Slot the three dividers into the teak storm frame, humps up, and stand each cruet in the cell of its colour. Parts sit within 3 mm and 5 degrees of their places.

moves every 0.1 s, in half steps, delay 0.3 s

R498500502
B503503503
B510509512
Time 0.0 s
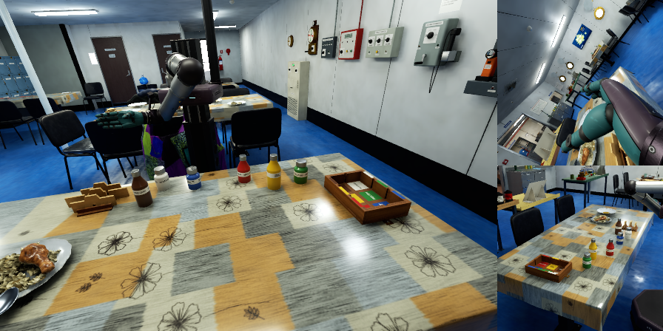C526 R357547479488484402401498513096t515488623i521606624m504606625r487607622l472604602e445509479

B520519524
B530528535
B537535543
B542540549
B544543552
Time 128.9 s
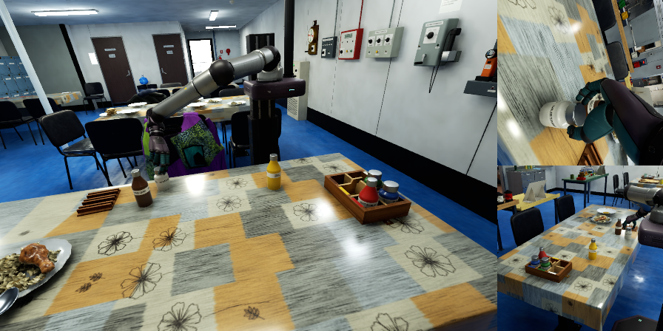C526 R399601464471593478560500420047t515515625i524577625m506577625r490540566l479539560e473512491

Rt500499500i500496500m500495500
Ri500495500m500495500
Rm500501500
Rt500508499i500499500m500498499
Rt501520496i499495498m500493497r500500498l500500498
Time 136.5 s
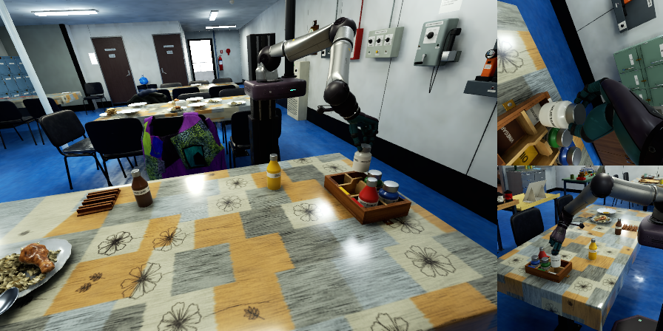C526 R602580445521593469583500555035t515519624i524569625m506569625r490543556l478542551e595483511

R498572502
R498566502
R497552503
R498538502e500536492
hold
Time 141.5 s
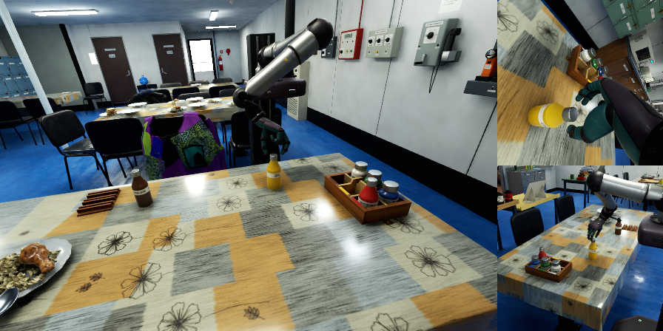C526 R520587454498595469600500494045t515517624i524577625m506577625r490540566l479539559e563487483

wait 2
Rr500500499
Rt500505500i500495500m500495500
hold
Ri500495500m500495500
Rt500504500i500495500m500495500
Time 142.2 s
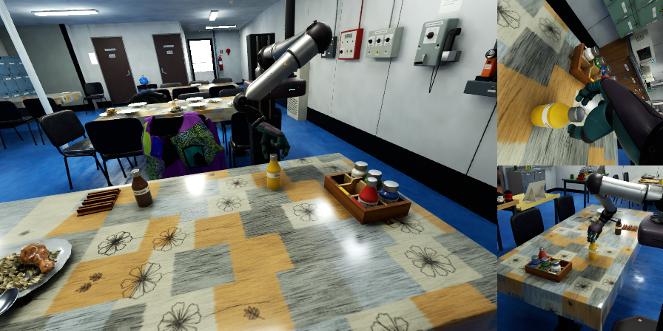C526 R520589454498595469600500494044t515517624i523576625m506577625r490540566l479539560e563488483

Ri500495500m500495500
Rt500503500i500495500m500495500
Rt500504500i500495500m500495500
Rt500499500i500495500m500495500
Ri500495500m500495500
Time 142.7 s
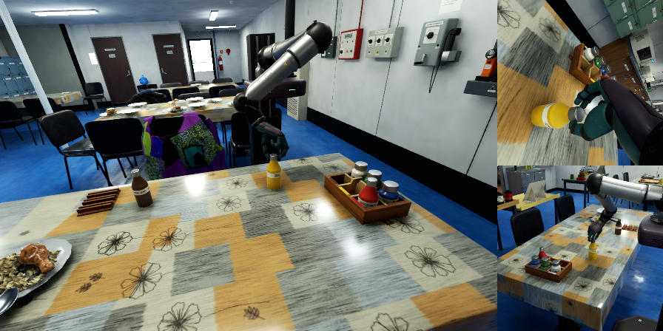C526 R520589454498595469600500494030t515523624i523568625m506568625r490540566l479539560e563488483

Ri500495500m500495500
Ri500500499m500495500
Rt500506499i500498499m500498499
Rt501517496i499493498m500495497r500500498l500500498
Rt502526493i498488497m499490495r500500497l501500497
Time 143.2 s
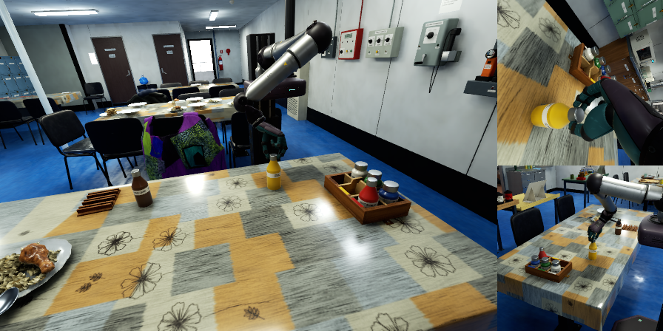C526 R520589454498595469600500494026t515521624i524562625m506561626r490540566l479539560e563488483

R498496502t501520495i498490497m499491496r500500497
R498486502t502520495i498489497m500490496r500500497l501501497e507498504
R498472502i499488496r500500497
R500446502t502522494m500489495r500500497l500500498
R500426502t502525492i498487495m499488494r500500497l500500498
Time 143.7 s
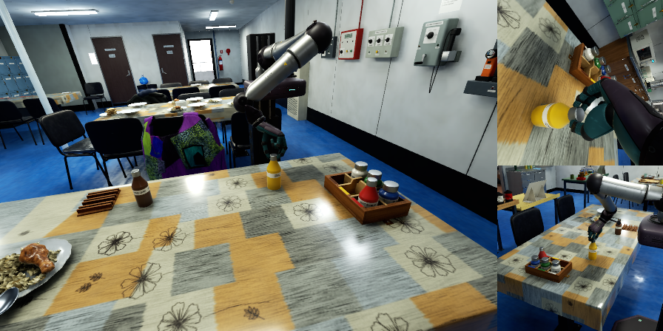C526 R520588454498595469600500494022t515524624i523562625m506561625r490540562l479540557e563488483

R500434502t502528491i497486495m499487494l500500498
R500458502r500501497l500501498
Rl500501498
hold
Rr499501499l500501498
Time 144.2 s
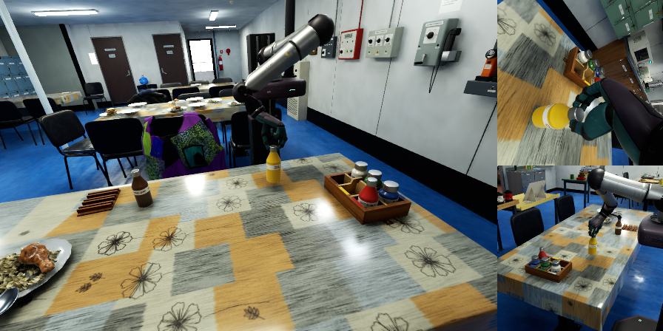C526 R520578454498595469600500494021t515525624i524561625m507561625r490541558l479541553e565481485

hold
R500496502
R511492496498498500500t503527491r500502499
R527488490500494500500
R552480477500488500500
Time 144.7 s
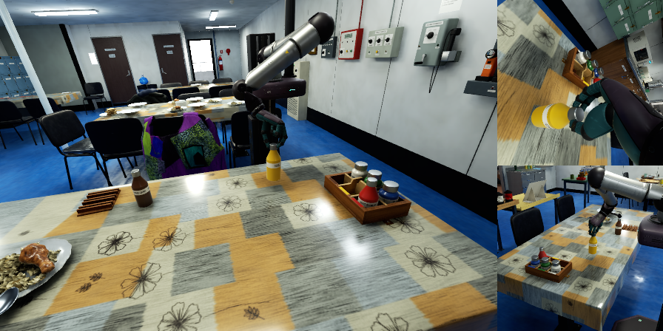C526 R520577454498595469600500494021t515525624i524561625m507561625r490542556l478542551e565481486

R575472467500482500500e546484533
R596466456500478500500
R607464450502476500500
R614464447502476500500
R616464448502476500500
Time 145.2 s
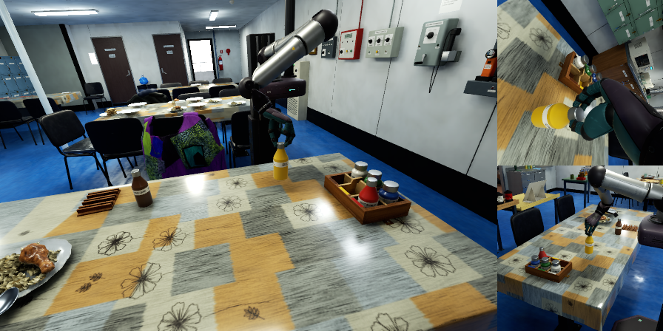C526 R531574449501595469600500502021t516525624i524561625m507561625r490543556l478542550e571478490

R618464446500474500500i497485494e539492535
R618466446500474500500
R619468444500474498500
R620472447502476498500
R621476445502476498500
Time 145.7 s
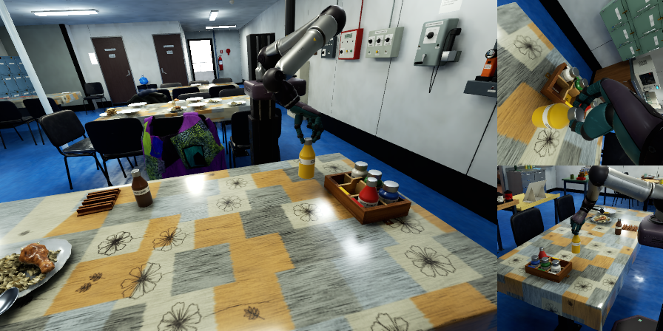C526 R557567437506596471598501521021t516525624i524561625m507561625r490543556l478542550e580475498

R618482446502476500500
R609492450500478500500
R593502457500480498500
R568514470e503538488
R541522480e504538491
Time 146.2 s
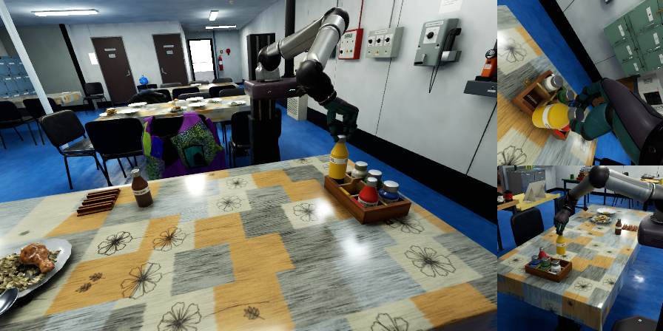C526 R581564426510596474593500537021t516525624i524561625m507561625r490543556l478542550e583477500

R520518492e503524495
R509508498
hold
hold
hold
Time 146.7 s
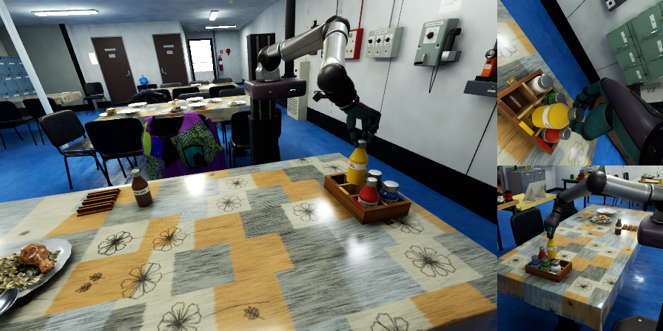C526 R589567423512596475591499541021t516525624i524561625m507561625r490543556l478542550e583483498

R498514502
R498532502
R498556502
R498568502
R498572502
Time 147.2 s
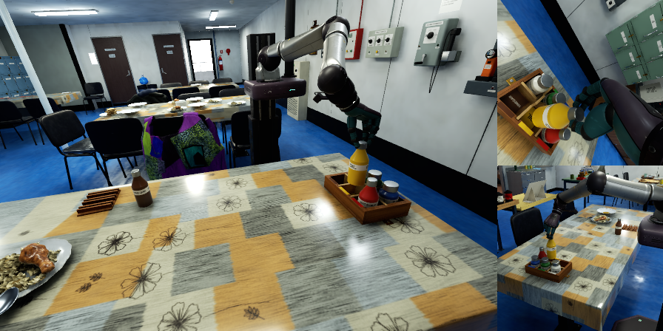C526 R589570423512596475591499541021t516525624i524561625m507561625r490543556l478542550e583484497

R495566503
R495552503
R498536502
R498520502
hold
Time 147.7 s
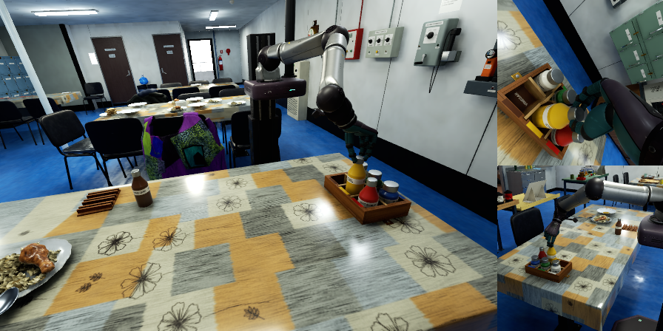C526 R588583423512596475591499541021t516525624i524561625m507561625r490543556l478542550e582492495

hold
R497498503
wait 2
R498498502t503521494i497488496m499490496
Rt501507499i499496499m500497499
R498496502t500499500i500501500m500501500
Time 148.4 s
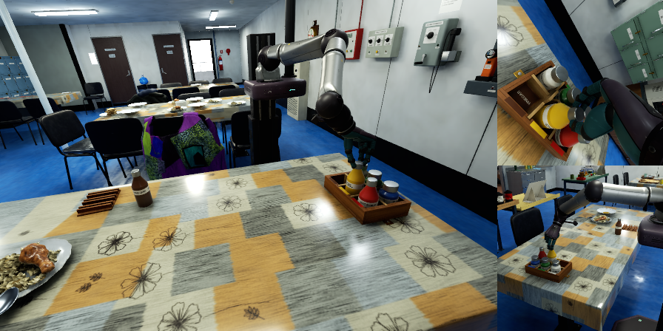C526 R589586423512596475591499541021t515525624i524561625m507561625r490543556l478542550e582493494

R498492502t500497500i501503500m500503500
R498482502t500495500i500505500m500505500
R496466501t500485499i500515499m500516499r500498504l500498504
R489440502t500486500i499520500m500521500l500499503
R477416503500502500500t500491500m500515500r500498507l501498506
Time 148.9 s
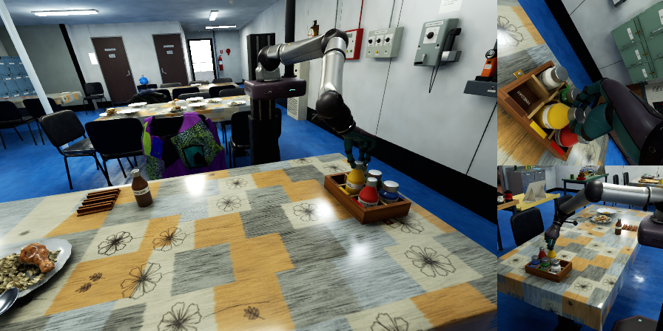C526 R589585423512596475591499541028t516521624i525565626m507565626r490543556l478542550e582493494

R445406506500512502500t499498500i500507500r500500504l501499503
R410410509498524502500r500500504l500500502e495440513
R383426511498532502500r500500502l500500502
R366440511498536502500r500500502
R361454510498536502500r500500502
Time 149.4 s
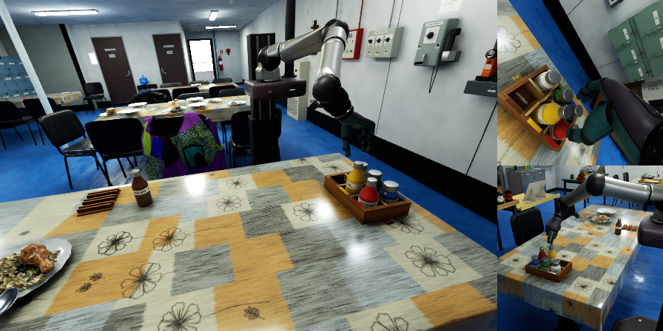C526 R582571423510596474593500536060t515509624i524584625m507584626r490541563l479540556e582483497

R356462511498536502500l500500502
R354470513498536502500r500499501
R354474513498536502500e457486474
R352480512498536502500l501500500
R352482512498536502500
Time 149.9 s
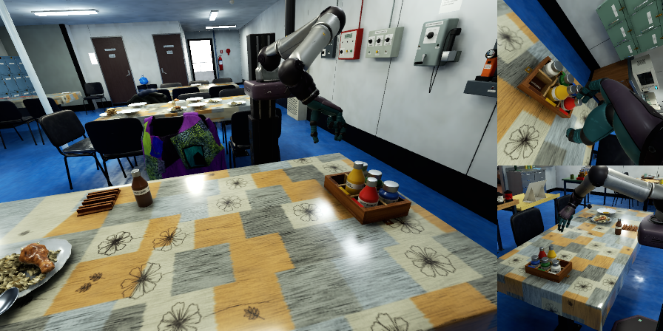C526 R554561425502595470599501512060t515509624i524584625m507584626r490541566l478539559e576474495

R352486512498536502500
R352486512498536502500
R352490512498536502500e436502465
R352492512498536502500e430508464
R352494512498536502500e426512463
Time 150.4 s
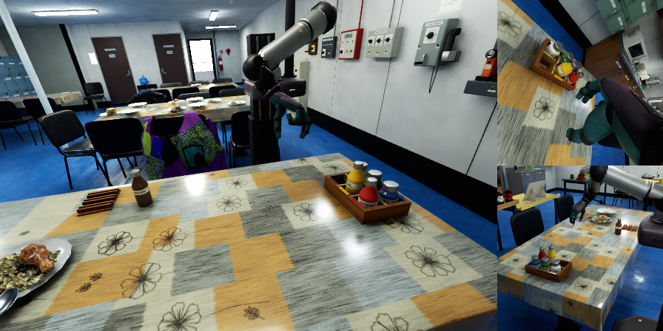C526 R525558427494595469599502487060t515509624i524584625m507584626r490540566l479539559e565472489

R350496512498536502500e421510466
R352498512498534502500e417512467
R352498510498534502500e414514471
R352500510497534503500e412518472
R352502510497536503500e411520476
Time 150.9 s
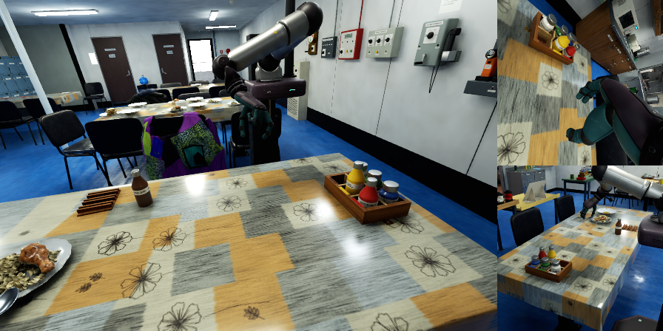C526 R492557429485594470592502461060t515509624i524584625m507584626r490540566l479539559e550474482

R352504512498536502500e408522480
R352504512496534501500
R352506512496534501500
R354508513497534503500
R354510511497534503500
